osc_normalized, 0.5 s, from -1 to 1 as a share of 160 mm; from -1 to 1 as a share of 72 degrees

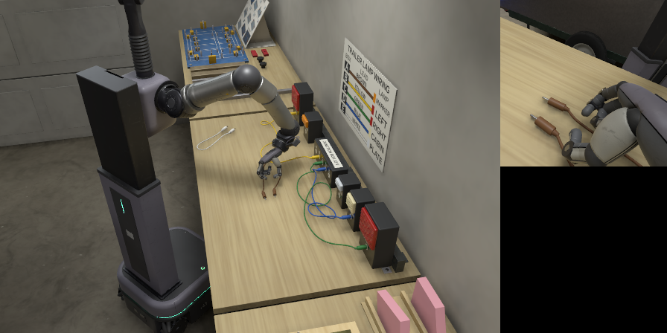R 171 -474 855, -35 -42 -84, -77 63 0, 12, tips 14 22 91, 14 56 92, 5 37 63, -9 34 55. Base. Camera -832 -1280 1845, 60 54 -59, 65 -76 -4

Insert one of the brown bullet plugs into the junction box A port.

[-0.064, -0.158, -0.067, 0.001, 0.001, -0.102, 0.71, 0.000, 0.000, 0.000, 0.000, 0.000, 0.000, 0.000, 0.000, 0.000, 0.000, 0.000, 0.000, 0.000, 0.000, 0.000]
